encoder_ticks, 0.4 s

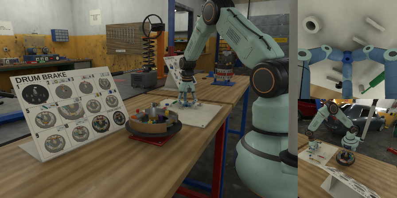R joints 39 40 93 6 42 -43, 408 -345 2, 0 0 -100, 100 0 0, 16, tips 0 -16 132, 14 8 132, -13 8 132. Torso joints 289. Base. Camera -9 787 355, 49 -83 -25, -86 -51 -1
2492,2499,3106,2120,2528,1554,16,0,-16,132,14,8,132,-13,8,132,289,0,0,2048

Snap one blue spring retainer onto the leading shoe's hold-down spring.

2492,2485,3106,2117,2542,1557,1,0,-8,126,2,1,122,-2,2,124,289,0,0,2048
